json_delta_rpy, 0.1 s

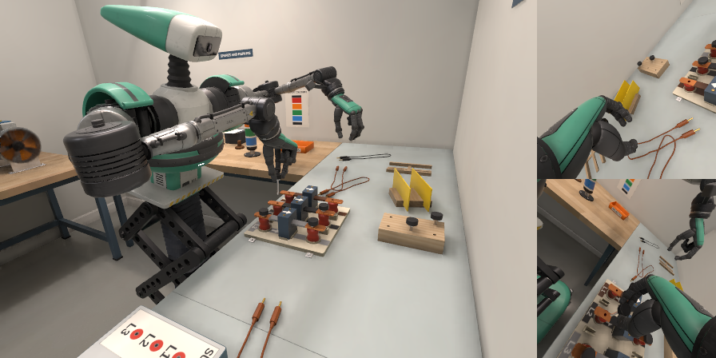R 347 32 940, 0 -1 -100, 1 100 -1, 18, tips 15 30 124, 24 63 125, 6 63 125, -10 42 56, -22 42 51. L 462 332 992, 0 0 -100, -94 34 0, 32, tips 15 -24 125, 23 -70 125, 6 -70 125, -10 -40 66, -22 -39 59. Base. Camera 701 -630 1216, -47 81 -36, 88 48 -6

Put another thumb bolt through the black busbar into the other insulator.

{"right": {"position": {"x": -0.9, "y": -0.3, "z": -4.3}, "grip": 0.03}, "left": {"grip": 0.32}}
